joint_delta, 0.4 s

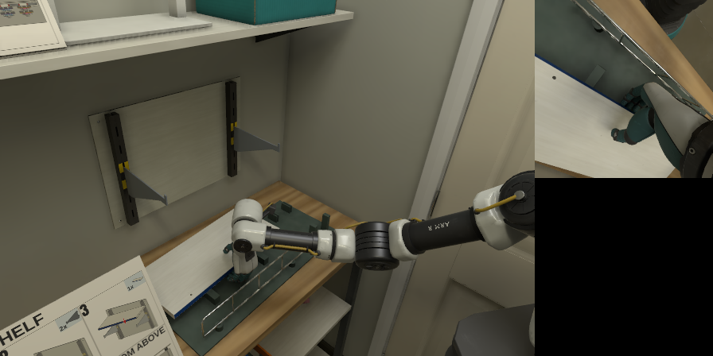R joints 28 34 62 24 -86 -142, 469 -590 48, 44 -58 -68, -41 54 -73, 50, tips 15 13 125, 21 78 126, 4 78 126, -12 80 121, -28 80 109. Torso joints 455. Base. Camera 559 200 830, -19 -83 -53, -98 20 4

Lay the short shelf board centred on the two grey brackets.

R478498521493513513487t500506499i500493499m500494499r500493500l500494500 B500500500
